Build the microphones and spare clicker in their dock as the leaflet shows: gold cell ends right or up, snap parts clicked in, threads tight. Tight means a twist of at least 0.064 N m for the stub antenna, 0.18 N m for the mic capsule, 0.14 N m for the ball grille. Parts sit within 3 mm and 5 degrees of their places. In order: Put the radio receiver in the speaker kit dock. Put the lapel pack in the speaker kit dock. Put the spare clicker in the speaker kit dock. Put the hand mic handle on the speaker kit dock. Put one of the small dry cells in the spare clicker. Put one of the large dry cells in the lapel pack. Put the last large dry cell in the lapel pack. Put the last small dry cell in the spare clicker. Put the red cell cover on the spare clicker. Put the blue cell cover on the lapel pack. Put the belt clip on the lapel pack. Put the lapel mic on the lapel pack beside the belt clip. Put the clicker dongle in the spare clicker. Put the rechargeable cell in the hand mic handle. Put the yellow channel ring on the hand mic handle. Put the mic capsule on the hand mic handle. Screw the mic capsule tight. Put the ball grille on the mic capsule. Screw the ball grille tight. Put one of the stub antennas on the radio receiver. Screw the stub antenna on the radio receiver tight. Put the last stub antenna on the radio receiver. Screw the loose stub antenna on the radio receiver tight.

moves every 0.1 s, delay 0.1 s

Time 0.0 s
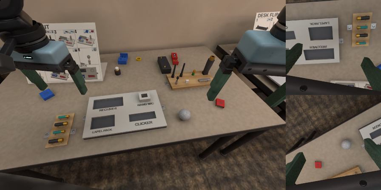C548 R556551291500600499401500511110e625510260 L449561309501600501401500512110e390489263

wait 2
L498499500
L496498501500499500500
L493498502501499500500
L491497502501498500500e496499493
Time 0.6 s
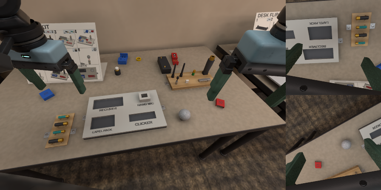C548 R556551291500600499401500511110e625510260 L448561310501600501401500511110e388490262

L488496502502498500500e495498490
L486494502502498501500e494499489
L483494501502497501500e492500488
L481494502502497500500e491500486
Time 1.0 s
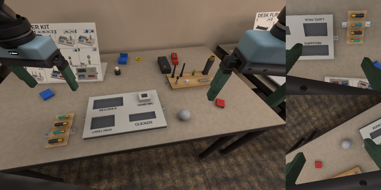C548 R556551291500600499401500511110e625510260 L442559310500600504400500507110e386489258

L479493501502497500500e490501484
L477493501502496500500e489503483
L476493500502496500500e488504482
L474494499502496499500e487505481
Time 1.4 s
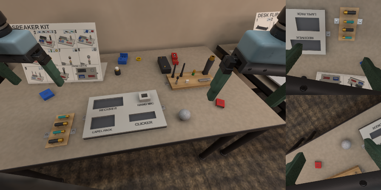C548 R556551291500600499401500511110e625510260 L432556310500600507400500502110e381491250

L473494498502496499500e486507479
L473495497502496499500e486509480
L473497496502496498500e486511479
L474498495501497497500e486512480
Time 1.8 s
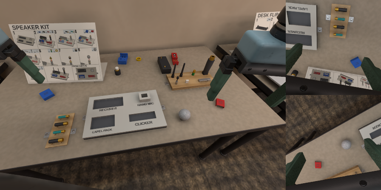C548 R556551291500600499401500511110e625510260 L420554309503599510400503496110e374495241

L475499494501497497500e486515481
L477501494501498497500e486517482
L478504493501499497500e487519483
L480505493500499496500e487521484
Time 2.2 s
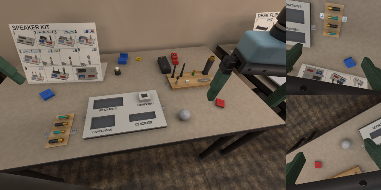C548 R556551291500600499401500511110e625510260 L410554306508599512401509493110e368503233

L483507493500500495500
L486509494500501495500
L490510495500502495500e490524492
L493511496500503495500e490527496
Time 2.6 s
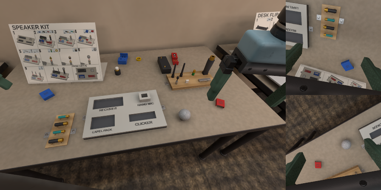C548 R556551291500600499401500511110e625510260 L404558304516598512402517495110e363513227

L496513497500505495500e491528499
L498513498499506496500e493525502
L502513499499507496500e494526505
L505512501500508496500e495526507
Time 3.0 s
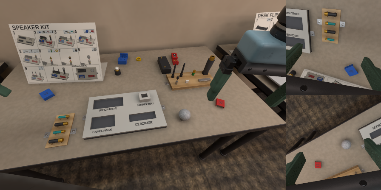C548 R556551291500600499401500511110e625510260 L403563303524597510403524503110e360525228

L507511502500508496500e497525511
L510511503500509497500e498522513
L512510504500510498500e499519515
L513508505500511499500e500516517
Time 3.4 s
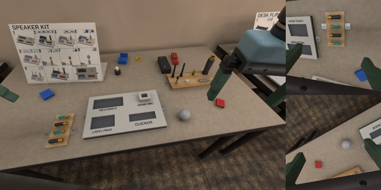C548 R556551291500600499401500512110e625510260 L407568304530595507406528517110e359534233

L514506505500512499500e501514519
L515505506501512500500e503512519
L515504506501512501500e504510520
L514502506501512502500e504508521
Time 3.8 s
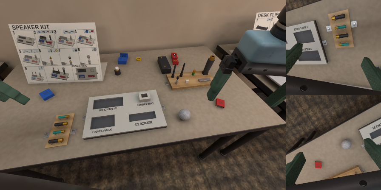C548 R556551291500600499401500511110e625510260 L414570307530595502410528534110e360540241

Re500499499 L514500506501511502500e505503520
L513500506501511503500e505499519
Re500498499 L513497506502512504500e506496520
Re499502501 L512497506502511505500e506495519
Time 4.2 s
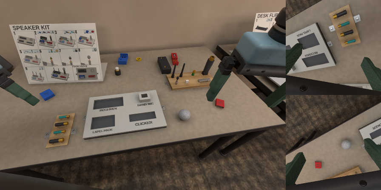C548 R556552292500600499401500512110e625510260 L419571310526597499416523549110e362541250

L510497505501510505500e506496518
Re500501500 L509496505501509505500e506493516
L507496504502508505500e507492513
L506495504502508506500e506491511
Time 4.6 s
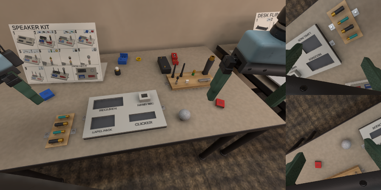C548 R556551291500600499401500512110e625510260 L423568311518598498422515561110e365537257

Re500498499 L505495504501508506500e506489511
L504495504501507505500e506490510
L502494503501505505500e505492508
L502494503501504505500e505492508
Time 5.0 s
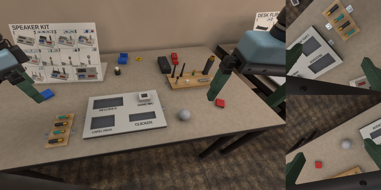C548 R556551291500600499401500512110e625510260 L425566313509600498428508569110e367533261

L501495502501504505500e504490505
L501496502501504504500e503490503
L501496502501504503500
L501497501501503503500
